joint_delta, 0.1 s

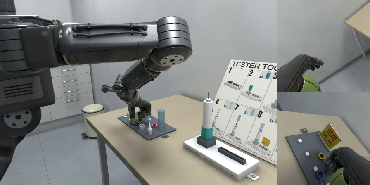R joints 91 30 -124 119 -152 52 -90, 418 -46 18, 2 1 -100, 88 47 2, 18, tips 17 24 106, 17 70 108, 6 44 74, -10 40 66, -21 39 60. L joints 51 114 -46 118 99 -53 12, 355 470 252, 0 0 -100, -100 0 0, 96, tips 15 12 123, 21 -106 124, 4 -106 125, -13 -107 122, -28 -104 102. Torso joints 424. Base. Camera 17 -721 379, 50 82 -28, 84 -53 -5

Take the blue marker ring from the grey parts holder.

R491498500496491501503501t500500500i499500499m500500500r500500499l500500500 B500500500
